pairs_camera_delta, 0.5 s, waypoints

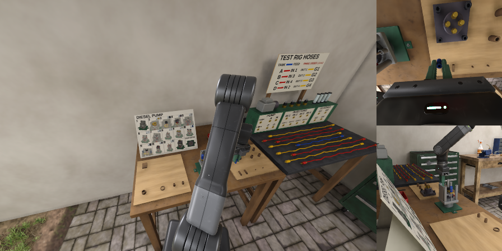R 298 213 812, 0 84 55, 97 -14 21, 13. Base. Camera 700, 0 -84 -55

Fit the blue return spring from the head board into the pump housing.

position x=-44 y=-75 z=-47 grip=-13 | base forward=+0 left=+0 turn_left=+0.0
